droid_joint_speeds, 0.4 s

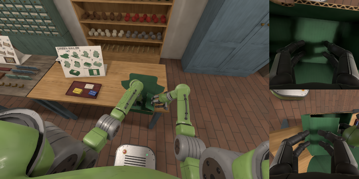R joints 6 -29 83 38 68 -113 -53, 469 -108 96, 4 51 -86, 6 86 51, 21, tips 19 -20 146, 18 18 146, -18 20 147, -18 -20 147. L joints -20 -4 52 42 35 -110 -34, 498 44 18, 1 0 -100, 0 100 0, 51, tips 18 33 146, 18 -34 147, -18 -34 147, -18 34 147. Torso joints 748. Base. Camera 100 9 804, 56 7 -82, 12 -99 0

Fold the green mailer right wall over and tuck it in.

[-0.37, 0.05, -0.07, 0.04, -0.65, 0.12, 0.27, 0.82, 0.000, 0.000, 0.000, 0.000, 0.000, 0.000, 0.000, 0.000, 0.000, 0.000, 0.000, 0.000, 0.00, 0.00, 0.00, 0.00, 0.00, 0.00, 0.00, 0.53, 0.000, 0.000, 0.000, 0.000, 0.000, 0.000, 0.000, 0.000, 0.000, 0.000, -0.004, 0.000, 0.000, 0.000, 0.000, 0.000]
